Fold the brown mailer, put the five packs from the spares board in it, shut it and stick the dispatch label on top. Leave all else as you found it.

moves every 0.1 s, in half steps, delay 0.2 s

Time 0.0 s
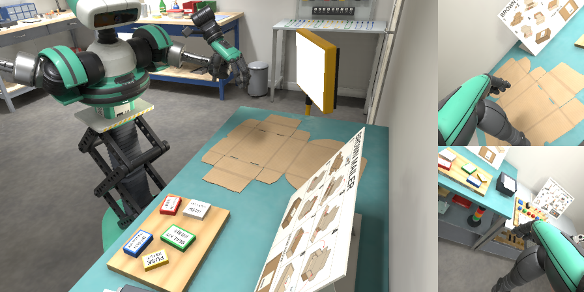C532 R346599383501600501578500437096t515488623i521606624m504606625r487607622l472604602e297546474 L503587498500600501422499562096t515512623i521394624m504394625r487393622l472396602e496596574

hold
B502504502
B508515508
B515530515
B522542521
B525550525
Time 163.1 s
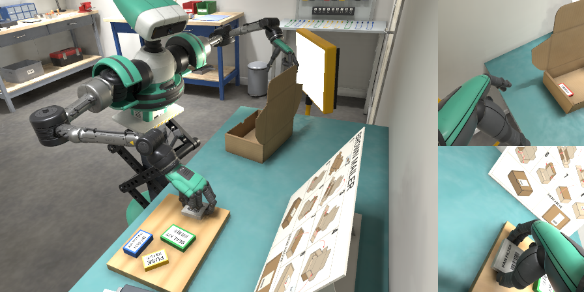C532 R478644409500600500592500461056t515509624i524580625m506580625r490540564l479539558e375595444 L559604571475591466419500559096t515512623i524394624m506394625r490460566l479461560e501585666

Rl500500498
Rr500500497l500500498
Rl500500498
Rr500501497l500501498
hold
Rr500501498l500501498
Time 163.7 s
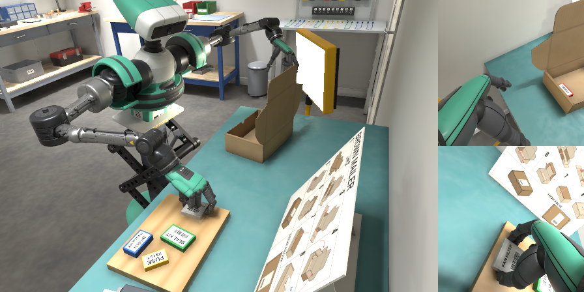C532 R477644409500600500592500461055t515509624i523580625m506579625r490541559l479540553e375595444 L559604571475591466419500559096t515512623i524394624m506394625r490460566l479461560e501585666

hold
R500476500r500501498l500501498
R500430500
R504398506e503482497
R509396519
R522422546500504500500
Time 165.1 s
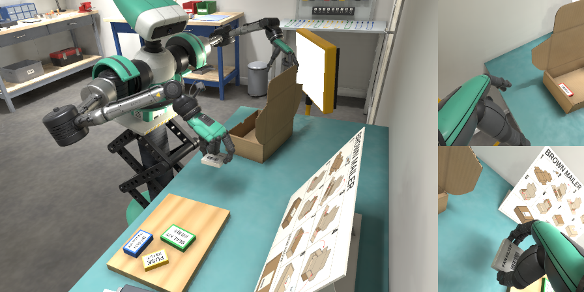C532 R494620441500600499589500454055t515509624i523580625m506579625r490542556l478542551e392592440 L559604571475591466419500559096t515512623i524394624m506394625r490460566l479461560e501585666

R552500609500508500500
R554502608500508500500e598498509
R560504606500506500500e603496518
R565506603500506500500e608496526
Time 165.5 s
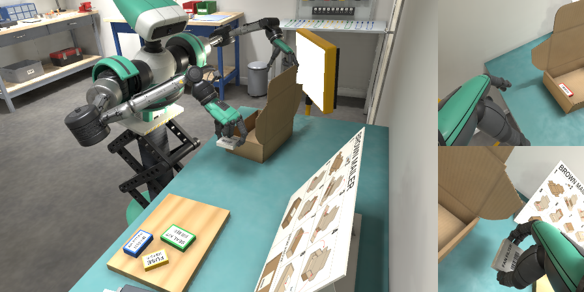C532 R504620463500600500586500449055t515509624i523580625m506579625r490542556l478542551e410593441 L559604571475591466419500558096t515512623i524394624m506394625r490460566l479461560e501585666

R568508600500506500500e607498534
R569512599500506500500e607498545
R570510597t500519498i500491499r499501500e603498554
R566516595501504498500e594498559
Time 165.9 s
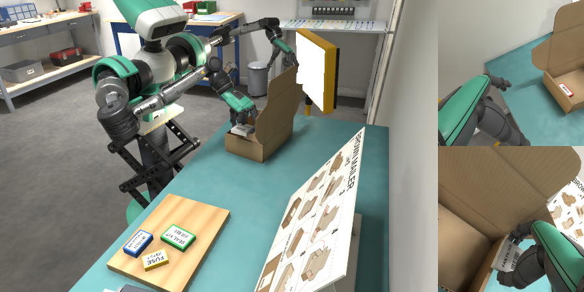C532 R517622483500600500583500445055t515509624i523580625m506579625r490542556l478542551e432592448 L559604571475591466419500558096t515512623i524394624m506394625r490460566l479461560e501585666

R562526589501504498500
R550550571501504498500
R533582544
R516600520
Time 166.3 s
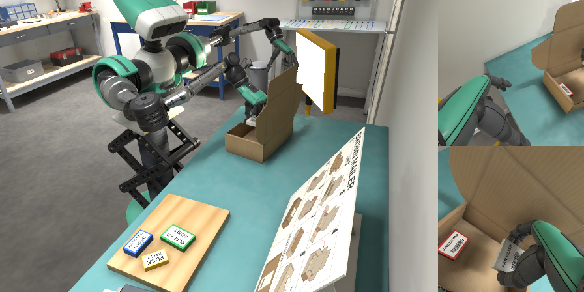C532 R530626502500600500582500442055t514510624i524579625m506579625r490543556l478542551e449593460 L559604571475591466419500559096t515512623i524394624m506394625r490460566l479461560e501585666

R506594507e500538504
R500570500
R498544499500500500500
R498520499
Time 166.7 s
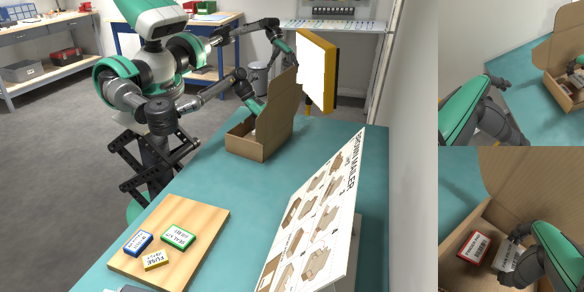C532 R534645506500600500581500442055t514510624i524579625m506579625r490543556l478542551e450601462 L559604571475591466419500559096t515512623i524394624m506394625r490460566l479461560e501585666

R500508500
hold
hold
Rt501515499i499494500m500493499
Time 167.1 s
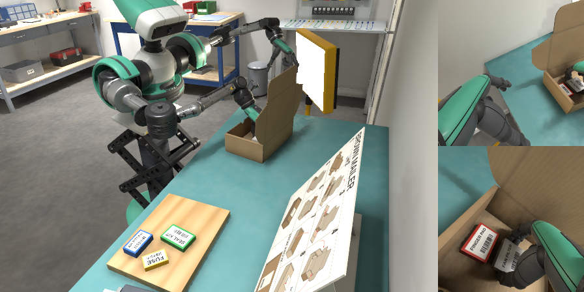C532 R534648506500600500581500442055t514509624i524579625m506579625r490543556l478542551e450602462 L559604571475591466419500558096t515512623i524394624m506394625r490460566l479461560e501585666

Rt500505500i500498500m500498500
Rt500499500i500501500m500501500
Rt500498500i500501500m500501500
Rt500498500i500502500m500502500
Rt500498500i500502500m500502500
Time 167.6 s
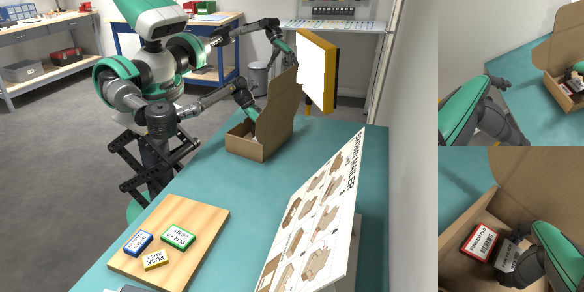C532 R533648506500600500581500442060t514508624i524582625m507582625r490543556l478542551e450602462 L559604571475591466419500559096t515512623i524394624m506394625r490460566l479461560e501585666

Rt500494500i500507500m500506500r500499501l500499501
Rt501488500i500512500m500511500r500498504
Rt501483499i500514500m500514500r500499504l501498505
Rt501485499r500499507l501499504
Rt501495500m500507500l501498504
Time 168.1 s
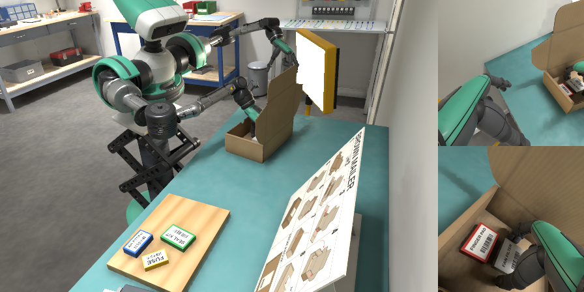C532 R533648506500600500581500442082t515496624i524594626m507592625r490541559l478540553e450602462 L559604571475591466419500559096t515512623i524394624m506394625r490460566l479461560e501585666

Rt500504501r500499505l500500504
Rm500501500r500500502
R500498500t500503501m500499500
R500490500t500508502i499496501m500495500r500500499
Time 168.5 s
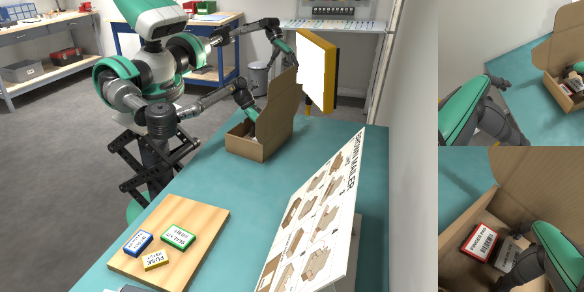C532 R533648506500600500581500442090t515494624i524598626m507599625r490540566l478539559e450602462 L559604571475591466419500559096t515512623i524394624m506394625r490460566l479461560e501585666

R500452500t500515502i499492501m500492500r500500497l501500497
R497412497t500517502i499492501m500492500
R487396484t500495498i500504499m500504500r500500502l500500501e491452485
R473412467r500500502l500500502
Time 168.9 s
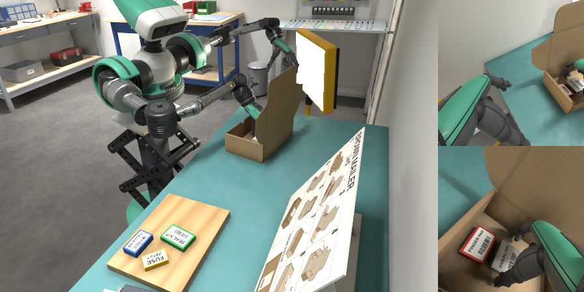C532 R533640506500600500581500442069t515507627i523591627m507591625r490540563l479539556e450599461 L559604571475591466419500559096t515512623i524394624m506394625r490460566l479461560e501585666

R454440439r500500502
R440464416r500500501l500500501
R432474404
R430476403e402492444
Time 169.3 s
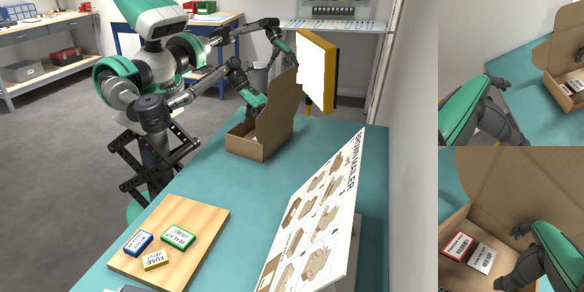C532 R526626495500600500581499442087t515496624i523598625m507598625r490540565l478539559e441594453 L559604571475591465419500559096t515512623i524394624m506394625r490460566l479461560e501585666

R430476403e400490454
R432476404e397492461
R435482401e398496470
R439490398
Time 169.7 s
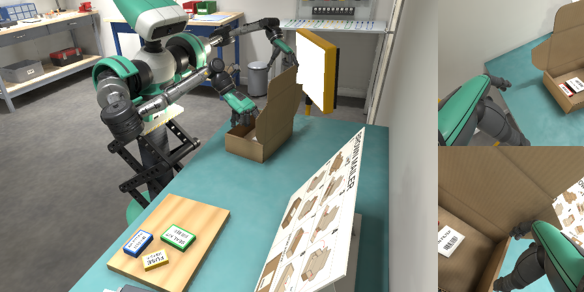C532 R510621473501600500582500442087t515496624i523598625m507598625r490540566l478539559e421593444 L559604571475591465419500558096t515512623i524394624m506394625r490460566l479461560e501585666

R443494393497498501500
R446496391
R446498391
R448498391
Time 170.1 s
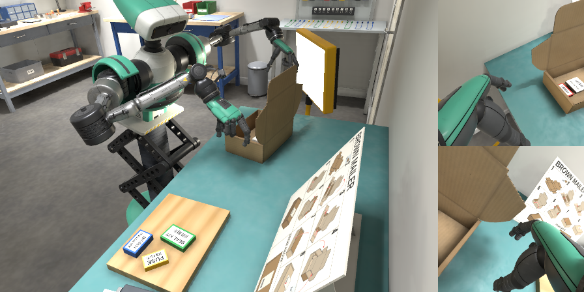C532 R499620452500600500582500443087t515496624i523598625m507598625r490540566l478539559e402593440 L559604571475591465419500559096t515512623i524394624m506394625r490460566l479461560e501585666

R448500391
R449502389
R449504389
R451504390500498500500
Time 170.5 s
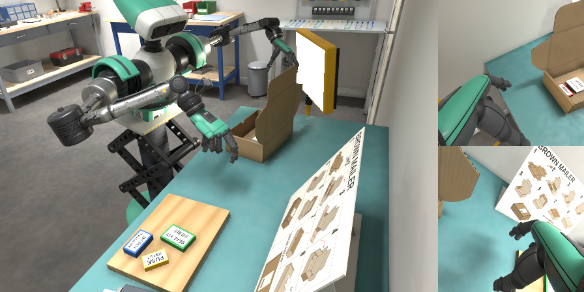C532 R489620430500600500582500443087t515496624i523598625m507598625r490540566l478539559e387593441 L559604571475591465419500558096t515512623i524394624m506394625r490460566l479461560e501585666

R451504390
R449504389
R449504389
R449504389497500501500
